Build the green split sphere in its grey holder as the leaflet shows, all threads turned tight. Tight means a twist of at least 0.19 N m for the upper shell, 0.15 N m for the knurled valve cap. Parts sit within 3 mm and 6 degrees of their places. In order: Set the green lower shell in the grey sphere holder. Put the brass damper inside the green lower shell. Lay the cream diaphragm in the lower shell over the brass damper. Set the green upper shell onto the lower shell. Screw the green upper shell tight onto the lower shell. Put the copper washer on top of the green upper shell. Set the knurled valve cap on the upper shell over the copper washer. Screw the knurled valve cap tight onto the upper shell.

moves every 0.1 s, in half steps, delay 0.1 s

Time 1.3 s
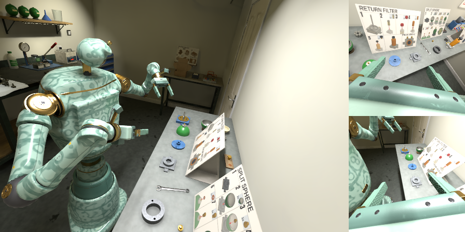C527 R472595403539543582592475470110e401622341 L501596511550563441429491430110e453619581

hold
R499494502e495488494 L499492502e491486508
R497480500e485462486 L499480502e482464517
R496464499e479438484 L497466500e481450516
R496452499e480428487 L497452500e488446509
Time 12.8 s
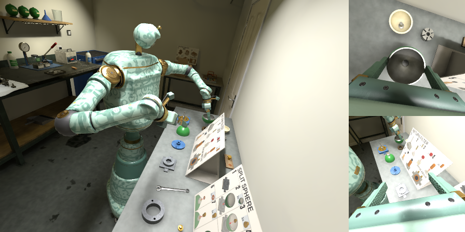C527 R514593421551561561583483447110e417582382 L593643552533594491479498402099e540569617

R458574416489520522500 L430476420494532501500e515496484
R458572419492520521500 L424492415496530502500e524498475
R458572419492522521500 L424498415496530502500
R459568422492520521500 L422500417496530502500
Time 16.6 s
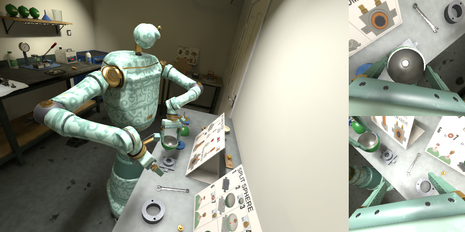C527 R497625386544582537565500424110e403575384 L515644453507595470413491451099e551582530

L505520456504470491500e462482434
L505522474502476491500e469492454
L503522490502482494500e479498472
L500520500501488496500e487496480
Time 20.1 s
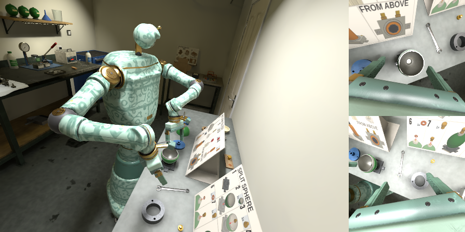C527 R508625377539590521530509405084e414580382 L524641451517595472434490426110e550575524

R546552459496536509462 L568472583500488500500
R546552459494536508500 L564476588502488497500
R544554461494536508500 L563476590504488495500
R544554461494538505500 L560478593505488496500
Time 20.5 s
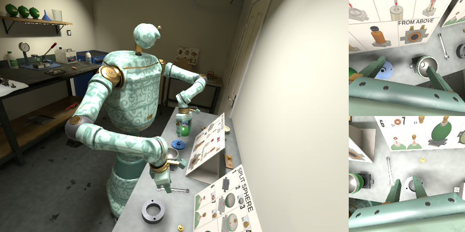C527 R518637368536593509503508400032e427587384 L538635469520594472440489420110e559570545

R543554462495536504500 L558480596505488496500
R542556461493536502500 L553482600505488496500
R540558463493538502500 L550484600505488496500
R539558464493538502500 L548486603505488496500
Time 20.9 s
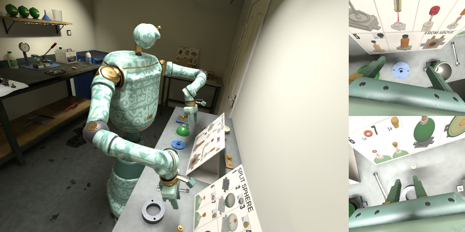C527 R527649360533594496475505403032e439592387 L550630489524594477447493415110e562565565

R539554464493534500500 L545486604507488498500e483478600
R532544471493528500500 L541488606508486496500e477476598
R521532478494522498500 L535490606508486496500
R511518488 L530492603507488498500
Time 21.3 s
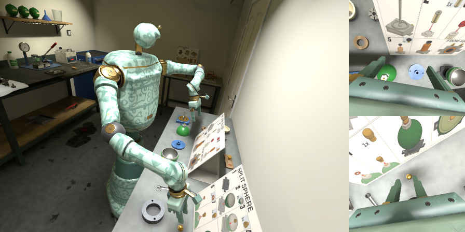C527 R535659353530594486453502411032e453596393 L559627510529594483455497411110e558561587

L526492595504490498500
L518494573503492500500
L511496548
L506498522503498500500
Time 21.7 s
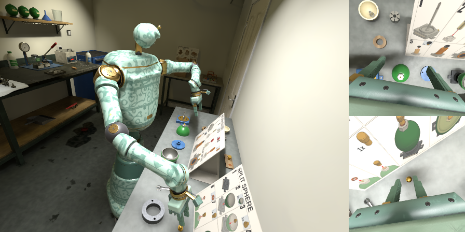C527 R536661352530594484451501413032e456597395 L564626528530594486461499408110e550560605

L502500507
hold
hold
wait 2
R497520500
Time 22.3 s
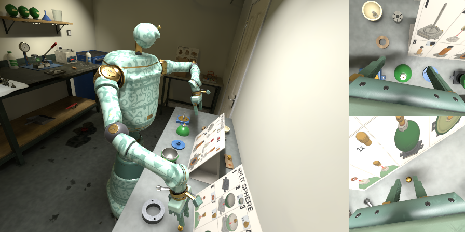C527 R535661352530594484451501413032e456597395 L565626530531594487461500408110e548560608

R497540500
R499546502
R499542502500502500500
R500534500
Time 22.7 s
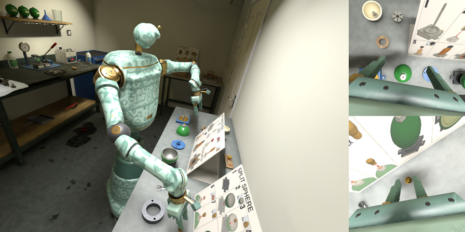C527 R535668352530594484451501413032e458599398 L565626530531594488461500408110e548560608

R500524500
R500512500
hold
hold
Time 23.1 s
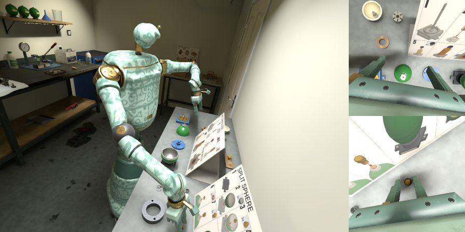C527 R535673352530594484450501413032e462600400 L565626530531594488461500408110e548560608

hold
R500500500500500500468
hold
hold
R499498502
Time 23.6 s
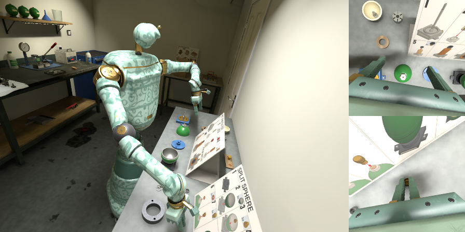C527 R535674352530594484450501413012e462600401 L565626530531594488461500408110e548560608

hold
hold
R500488500500498500500
R500468500499496502500
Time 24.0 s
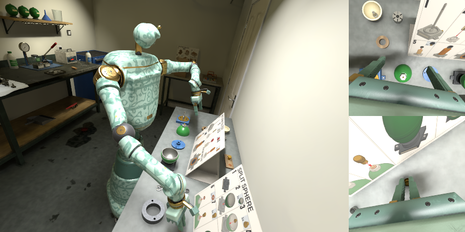C527 R535673352530594484450501413012e462600400 L565626530531594488461500408110e548560608

R500442503496490502500
R500418510494482505500
R500404523492476507500
R503402540490472507500
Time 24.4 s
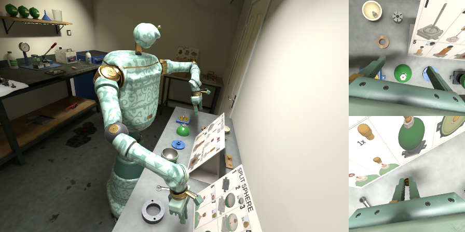C527 R536660353529594483459496409012e456597395 L565626530531594488461500408110e548560608

R501412558488468506500
R500426580490466507500
R496446595492468507500
R498464603495470504500
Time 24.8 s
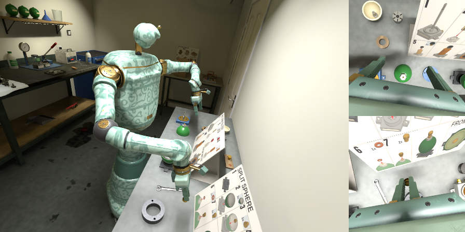C527 R536642367529594481481486403012e448590389 L565626530531594488461500408110e548560608

R494480611498470503500
R490488613498472503500
R486492612498472503500
R483496612498472503500
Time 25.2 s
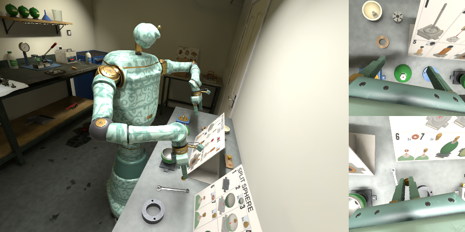C527 R534638390531594484502482402012e446588387 L565626530531594488461500408110e548560608

R480498610499472502500
R477500610497472500500
R472504611499472502500e516492499
R467506610503472502500e517492500
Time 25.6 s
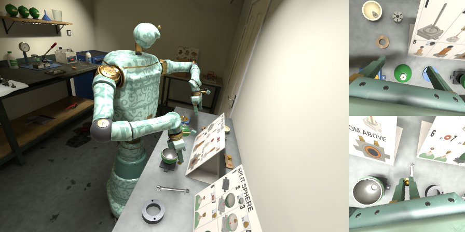C527 R529638414533594488522480405012e446589388 L565626530531594488461500408110e548560608

R465512606509472504500
R465520604515470504500
R468534589519470504500
R475550566522470504500
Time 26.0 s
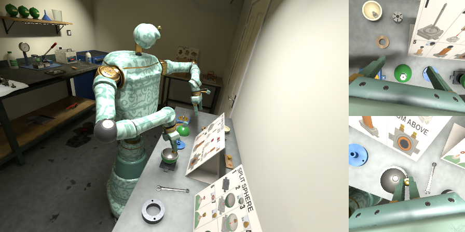C527 R522642436532595501543487411012e449590389 L565626530531594488461500408110e548561608

R485556544520474503500
R490550523516480502500
R496532509509488502500
R499514502504496501500
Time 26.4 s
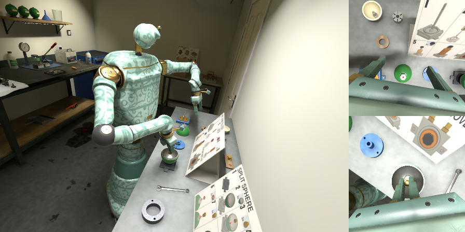C527 R519653444528594519558499418012e446597391 L565626530531594488461500408110e548561608

hold
hold
hold
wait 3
R499518502
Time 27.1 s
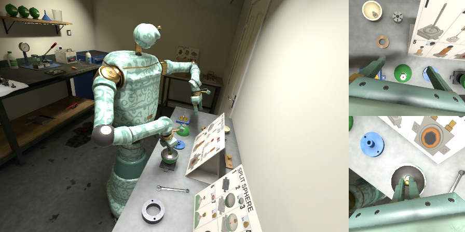C527 R519653444528594520558500419012e445598391 L565626530531594488461500408110e548561608

R499536502
R497542500
R498538499
R500532500
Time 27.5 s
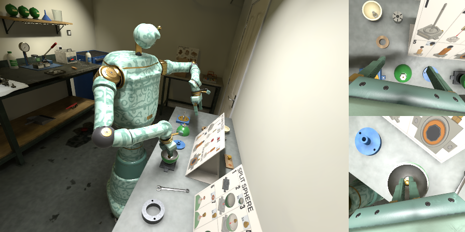C527 R519661444527594520558500419012e444601393 L565626530531594488461500408110e548561608

R500524500
R499520502
R497518500
R500510500
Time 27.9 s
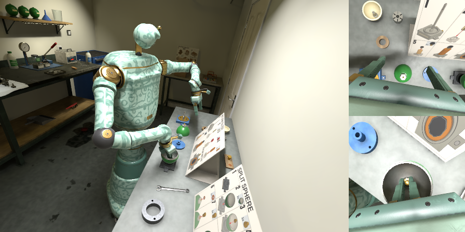C527 R519666444528594520558500419012e444603394 L565626530531594488461500408110e548561608

hold
R500500500
hold
R499500502498500499510 L500496500
R499500502498500499507 L503478502498496499500
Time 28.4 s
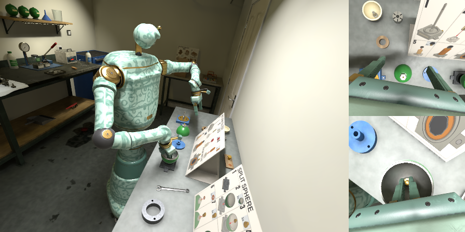C527 R519667444528594520558500419012e444604394 L565626530531594488461500408110e548561608

R500498500 L514464505498494499500
R499484502 L541476518500490500500
R500464500 L572498531502486501460
R501448498 L588524539500486500460e493502510
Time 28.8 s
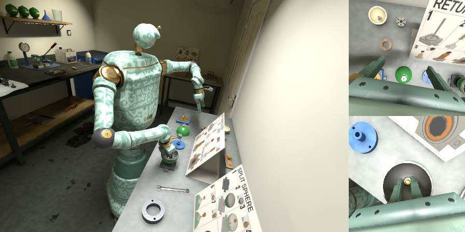C527 R519665444528594519558499419019e444603394 L571621532532594489467500406110e547559609

R501442498500502500500 L592542541500488500460
R500434490493508500500 L590552540500488500460
R501430476485514496500 L590554540500488497460
R503434450480520497500 L590556540500488497460
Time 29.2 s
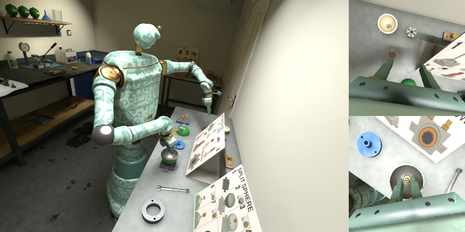C527 R519651443530594515555496417019e445598391 L591630540532595492476500403070e546561610

R501442428477526498500 L588558539500488500500
R501442416477528498500 L587560538500488500487
R500438410478530499500 L587560538500488497500
R494438408486530499500 L587562538501488496500
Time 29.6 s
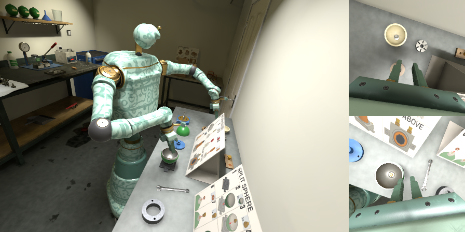C527 R520638427532594494538481410019e445589387 L610643549532595495485500401029e549566606

R484440408494530501500 L585564536501488496500
R471446408500532500500 L580562533499488494500
R458450409500534500500 L573556530499490494500
R444460415500536500500 L555544524499492494500
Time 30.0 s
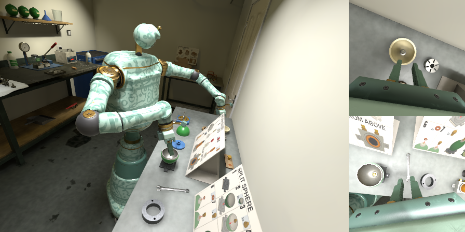C527 R515626407530594483516477404019e437579382 L628656556534594498494500400029e554573596

R429470422500536500500 L537530518501494496500
R416484432501536498500 L518514509
R406494439501534498500
R399504452503532500500
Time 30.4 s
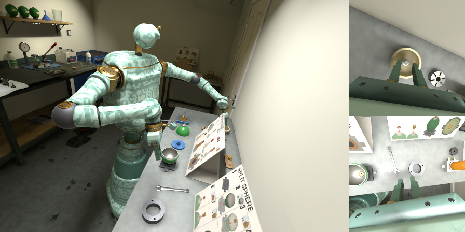C527 R499621391525594476490478403019e420573380 L635662559536593499497500400029e556579588

R397510460503530500500
R403514470500526500500 L500500500
R409516474499524502500
R432514481499518502500
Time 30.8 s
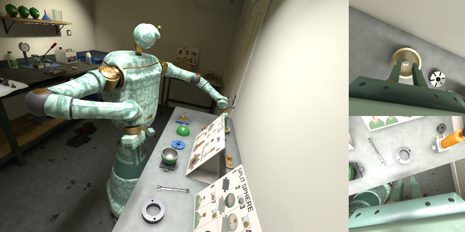C527 R478623383520594472470479407019e398565384 L635662559536593499497500400029e556579588

R452510487499512502500
R476504495
hold
R500500500
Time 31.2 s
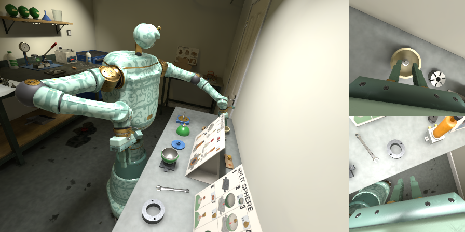C527 R470625381518594470463478410019e390560388 L635662559536593499497500400029e556579588

hold
L500502500
L502514501
L503528500
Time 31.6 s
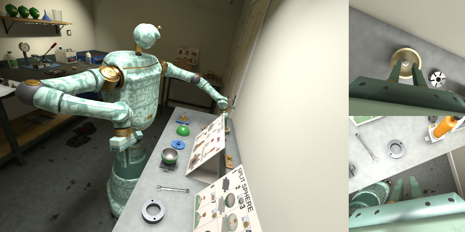C527 R470625381517594470463478410019e390560388 L635662559537593499497500400029e556579588

L501538498
L500542500500500497500
L499538502
L499530502
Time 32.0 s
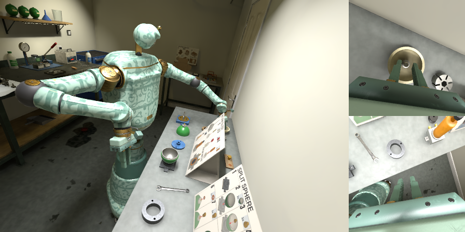C527 R470625381517594470463478410019e390560388 L635671559537593499497500400029e556584584

L500522500
L500518500
hold
L500502500
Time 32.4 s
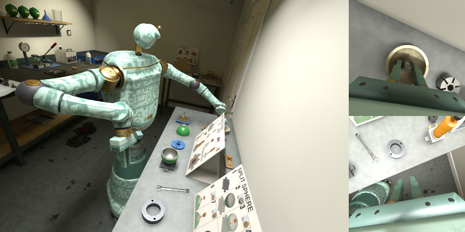C527 R470625381517594470463478410019e390560388 L635675559537593499497500400029e555588581

L499500502
hold
L499500502500500500472
hold
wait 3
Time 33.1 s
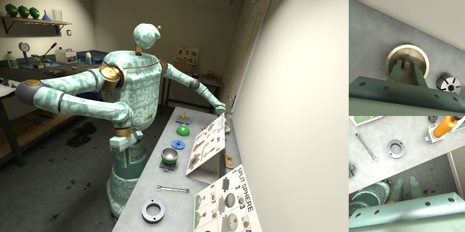C527 R470625381517594470463478410019e390560388 L635676559537593499497500400029e555589580

hold
L500496500
L500478500500502500500
L500456500500504500500
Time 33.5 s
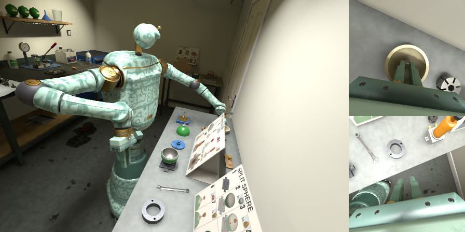C527 R470625381517594470463478410019e390560388 L635675559537593499497500400013e555589581

L497428498500510500500
L490408493499518502500e500434553
L481396488499522502500
L472394484500522500500
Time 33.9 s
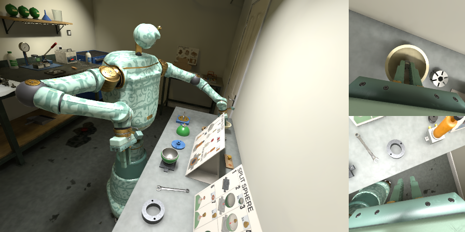C527 R470625381517594470463478410019e390560388 L635662558537593496489500401013e556579589

L461398478500524500500
L448404473499526502500
L435414466499528502500
L427428460502526501500
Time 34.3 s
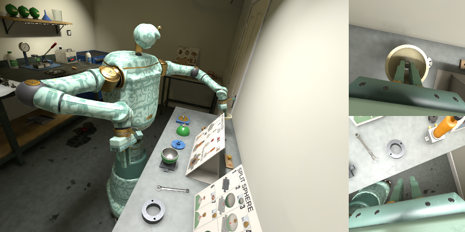C527 R470625381517594470463478410019e390560388 L626640554536593489472500404013e552567602

L419442454502526501500
L411454448499526502500
L408468443499524502500
L406480439499522502500
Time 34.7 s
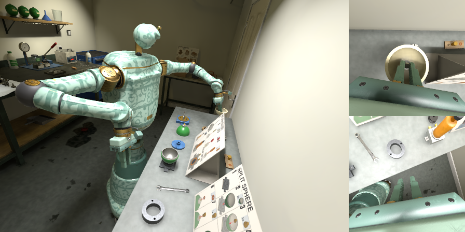C527 R470625381517594470463478410019e390560388 L609627545534593483455500411013e547562610

L405490436499522502500
L406496435499522502500
L406500432502522501500e516490479
L409502432500522500500
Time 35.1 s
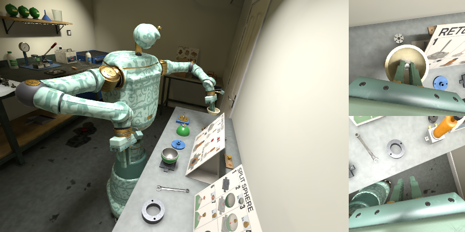C527 R470625381517594470463478410019e390560388 L590624532530593477441500419013e546561611

L411506428499522502500
L412510427499522502500
L415512426500522500500
L418514423500522500500
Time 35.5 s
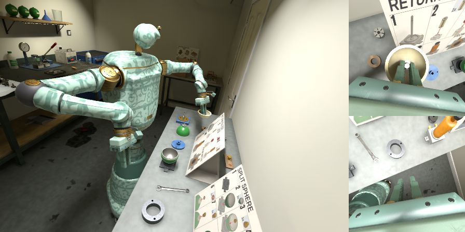C527 R470625381517594470463478410019e390560388 L570626517526593473429500430013e551561603

L419518422499522502500
L423520422499522502500e530512417
L423524422499522502500e525512406
L427526420500522500500e522514401
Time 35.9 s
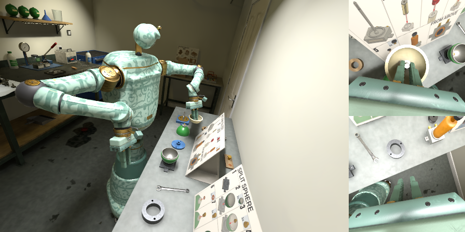C527 R470625381517594470463478410019e390560388 L553630501521593470419500442013e559563586

L428530419500522500500e514522398
L432532417499522502500e506526399
L435534416497520500500
L438536419498520499500
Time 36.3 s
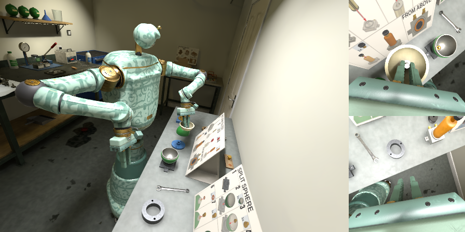C527 R470625381517594470463478410019e390560388 L538636483516593467410500456013e562567564

L444534421498520499500
L450534427499518502500
L463526442499514502500
L478518463500508500500
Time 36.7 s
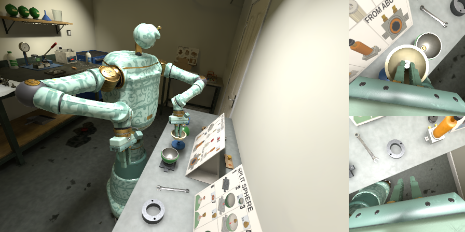C527 R470625381517594470463478410019e390560388 L526644466511593464405499469013e558574544

L490508483498504499500
hold
hold
hold
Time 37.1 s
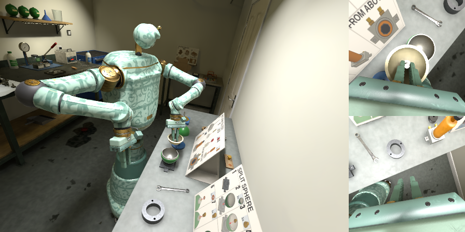C527 R470625381517594470463478410019e390560388 L523646461510593463404499473013e557576539

hold
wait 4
L502500501
hold
hold
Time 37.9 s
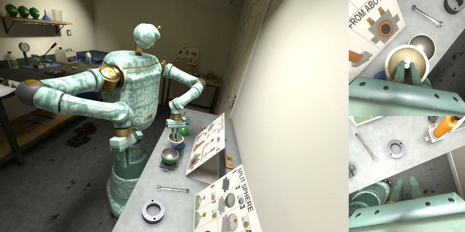C527 R470625381517594470463478410019e390560388 L523647461510593463404499473013e557576539

L500500500
hold
L497500498
L493500482
L486502462
L477504440
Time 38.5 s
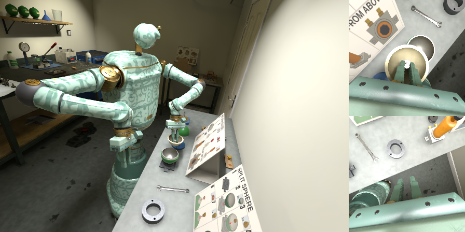C527 R470625381517594470463478410019e390560388 L522647459510593463404499473013e556577538

L473508430
L477524438
L484540458
L493542480
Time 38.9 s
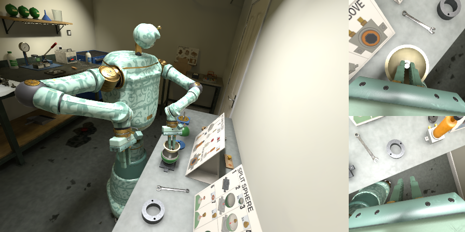C527 R470625381517594470463478410019e390560388 L517651445510593464404500473013e550580526

L498536493
L499530502500500500500
L499524502
L499520502
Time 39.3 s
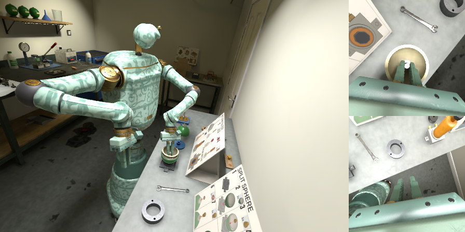C527 R470625381517594470463478410019e390560388 L517659444510593464404500473013e546586523

L500518500
L502510501
hold
hold
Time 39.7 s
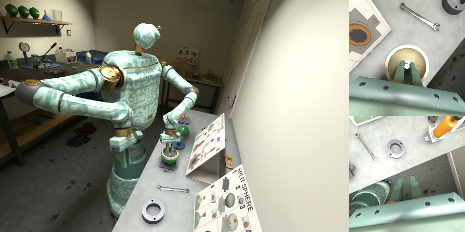C527 R470625381517594470463478410019e390560388 L517662444510593463404500473013e545588523

L499502502500500500510
L499502502500500500509
hold
hold
L500496500
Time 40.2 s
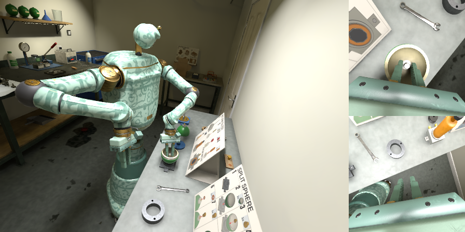C527 R470625381517594470463478410019e390560388 L517662444510593464404500473022e545588523

L500482500
L502462501
L502444501
L500434500
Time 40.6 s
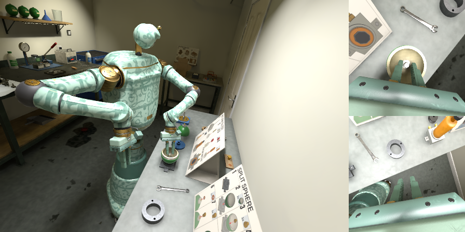C527 R470625381517594470463478410019e390560388 L517657444510593463404500473022e546586523

L499442502
L500458500
L500480500
L500492500
